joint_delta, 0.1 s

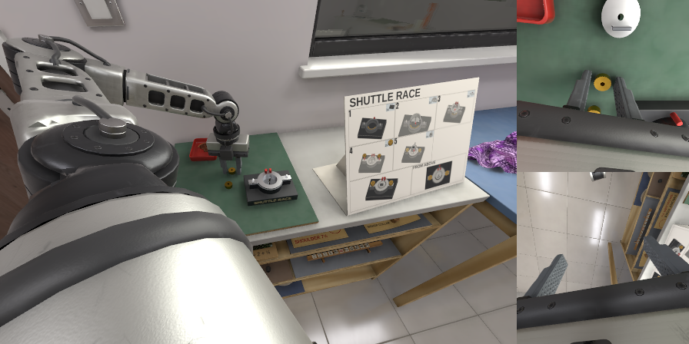R joints 144 37 -103 107 -44 98 -111, 318 -125 372, 0 0 -100, 0 100 0, 110. L joints 66 102 -89 115 -95 67 65, 272 475 25, 0 0 -100, 78 -63 0, 33. Torso joints 354. Base. Head 55 45. Camera 87 67 450, 41 58 -70, 82 -57 0

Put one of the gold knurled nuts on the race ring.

L500500500500500499500467 B500500500
